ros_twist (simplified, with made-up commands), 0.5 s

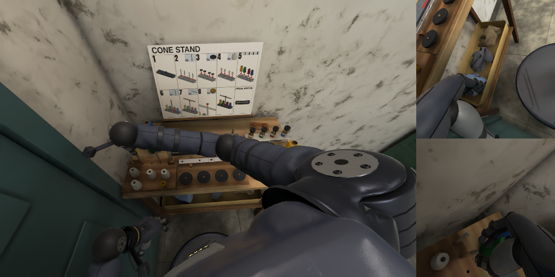R 570 23 134, 0 0 -100, 100 3 0, 18, tips 15 30 124, 24 64 126, 6 63 125, -10 40 66, -22 39 59. L 267 97 -22, -13 25 -96, -34 90 28, 96, tips 15 12 123, 21 -106 124, 4 -106 125, -13 -107 122, -28 -104 102. Base. Head -33 52. Camera 113 -41 661, 52 -33 -79, -54 -84 0

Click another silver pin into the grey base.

right_twist: {linear: {x: -0.002, y: 0.002, z: -0.063}, angular: {x: 0.00, y: 0.00, z: 0.00}}
right_gripper: {position: 0.018}
right_thumb: {thumb_x: 0.000, thumb_y: 0.000, thumb_z: 0.000}
right_index: {index_x: 0.000, index_y: 0.000, index_z: 0.000}
right_middle: {middle_x: 0.000, middle_y: 0.000, middle_z: 0.000}
right_ring: {ring_x: 0.000, ring_y: 0.000, ring_z: 0.000}
right_little: {little_x: 0.000, little_y: 0.000, little_z: 0.000}
left_twist: {linear: {x: 0.000, y: 0.000, z: 0.000}, angular: {x: 0.00, y: 0.00, z: 0.00}}
left_gripper: {position: 0.096}
left_thumb: {thumb_x: 0.000, thumb_y: 0.000, thumb_z: 0.000}
left_index: {index_x: 0.000, index_y: 0.000, index_z: 0.000}
left_middle: {middle_x: 0.000, middle_y: 0.000, middle_z: 0.000}
left_ring: {ring_x: 0.000, ring_y: 0.000, ring_z: 0.000}
left_little: {little_x: 0.000, little_y: 0.000, little_z: 0.000}
cmd_vel: {linear: {x: 0.000, y: 0.000}, angular: {z: 0.000}}
head: {pan: 0.00, tilt: 0.00}
